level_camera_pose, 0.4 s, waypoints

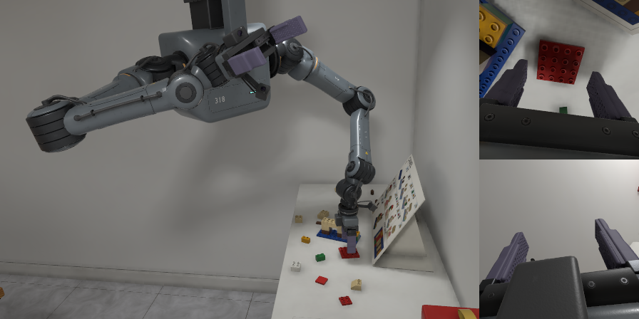R 58 40 656, 56 -23 -80, -71 36 -60, 94. L 319 801 1235, 0 100 0, -5 0 -100, 82. Base. Camera 848, -3 34 94, 100 10 0
R514510414556477420429536440094 L580700559500600500495500400082 B500500500

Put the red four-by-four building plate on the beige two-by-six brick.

L580704559500600500496500400082
